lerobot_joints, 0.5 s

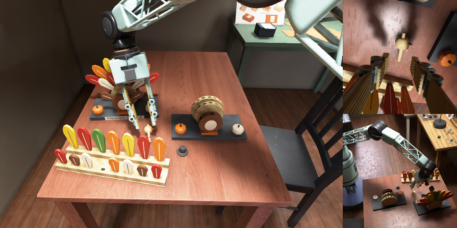R joints 42 57 62 5 81 38, 708 -568 88, -21 30 -93, -97 -17 16, 50. Torso joints 6. Base. Camera 608 4 616, 0 -76 -65, -100 -1 2
{"j1.pos": 41.8, "j2.pos": 57.5, "j3.pos": 62.0, "j4.pos": 4.8, "j5.pos": 81.3, "j6.pos": 38.5, "grip.pos": 28, "t1.pos": 5.9, "forward.pos": 0.0, "left.pos": 0.0, "turn_left.pos": 0.0}

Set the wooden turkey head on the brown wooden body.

{"j1.pos": 42.3, "j2.pos": 57.2, "j3.pos": 65.4, "j4.pos": 5.9, "j5.pos": 77.4, "j6.pos": 37.6, "grip.pos": 28, "t1.pos": 5.8, "forward.pos": -0.1, "left.pos": 0.1, "turn_left.pos": 0.0}
